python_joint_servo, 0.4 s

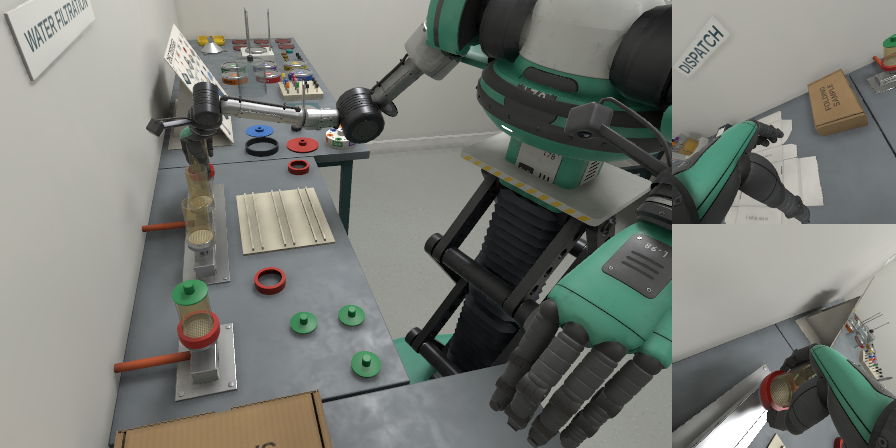R joints 26 28 9 77 -15 -95 66, 467 -559 87, -7 -2 -100, 3 -100 2, 53, tips 14 12 124, 21 80 125, 3 80 125, -12 75 122, -28 76 109. L joints 102 82 -93 130 66 -69 52, 439 270 287, 1 0 -100, -100 0 -1, 96, tips 15 12 123, 21 -106 124, 4 -106 125, -13 -107 122, -28 -104 102. Torso joints 326. Camera 714 330 585, -48 -64 -60, -82 57 3
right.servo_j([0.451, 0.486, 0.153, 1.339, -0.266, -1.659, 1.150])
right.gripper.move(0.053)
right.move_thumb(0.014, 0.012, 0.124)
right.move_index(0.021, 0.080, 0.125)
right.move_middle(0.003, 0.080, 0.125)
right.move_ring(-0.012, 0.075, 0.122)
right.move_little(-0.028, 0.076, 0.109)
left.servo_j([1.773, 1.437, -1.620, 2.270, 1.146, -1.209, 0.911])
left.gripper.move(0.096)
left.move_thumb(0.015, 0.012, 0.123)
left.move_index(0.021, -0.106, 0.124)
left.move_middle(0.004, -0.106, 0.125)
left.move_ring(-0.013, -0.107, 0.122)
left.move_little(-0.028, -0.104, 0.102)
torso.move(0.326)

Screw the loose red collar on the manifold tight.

right.servo_j([0.601, 0.441, 0.143, 1.156, -0.391, -1.775, 1.362])
right.gripper.move(0.039)
right.move_thumb(0.016, 0.027, 0.122)
right.move_index(0.020, 0.073, 0.124)
right.move_middle(0.004, 0.075, 0.124)
right.move_little(-0.027, 0.076, 0.109)
